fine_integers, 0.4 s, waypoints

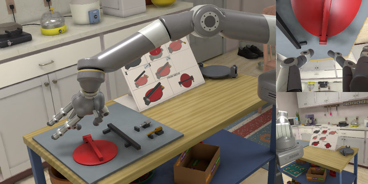R 487 683 84, 47 -3 -88, 14 99 4, 44, tips 0 -39 176, 30 125 157, 0 29 178, -30 125 157. Camera -687 1150 734, 79 -47 -40, -54 -84 -8
48663,68312,8391,1969,26402,20,4445,0,-3885,17589,3035,12472,15702,0,2890,17757,-3034,12472,15702

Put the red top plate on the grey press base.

48800,68778,7358,1949,26332,111,4191,0,-3396,17534,3034,12573,15569,0,3145,17771,-3034,12572,15570
